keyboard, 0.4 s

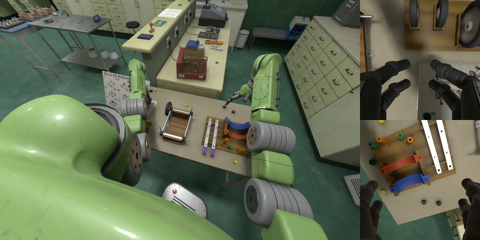R 345 523 449, 0 100 0, -82 0 57, 126, tips 18 -74 147, 18 74 147, -18 74 147, -18 -74 147. L -258 638 569, -7 97 -21, -96 -1 29, 30, tips 19 23 147, 18 -23 146, -18 -24 147, -18 23 147. Base. Head 30 55. Camera 793, 0 83 56, 100 0 0

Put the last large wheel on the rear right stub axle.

L> a86 f7 s21 k5 q1 j1
